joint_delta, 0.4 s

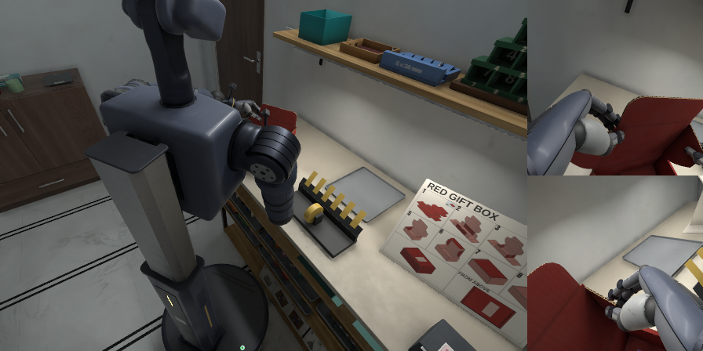R joints 16 2 -41 104 -51 -93 133, 566 -110 169, 84 7 -53, 9 -100 0, 0, tips 16 40 124, 24 54 126, 5 52 124, -10 43 56, -22 41 51. L joints 71 45 -90 89 89 -14 53, 626 68 202, -3 -82 -58, -100 4 -1, 0, tips 15 -41 124, 22 -53 125, 6 -52 124, -10 -43 56, -22 -41 51. Torso joints 780. Base. Camera -355 -392 807, 68 30 -67, 42 -91 2

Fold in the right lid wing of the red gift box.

R476605501589610580464504t499496500i498503500m500504500r500500500l500500500 L499494496499491500509500t502471485i498515493m498519488r500500500l500500500 B500500500
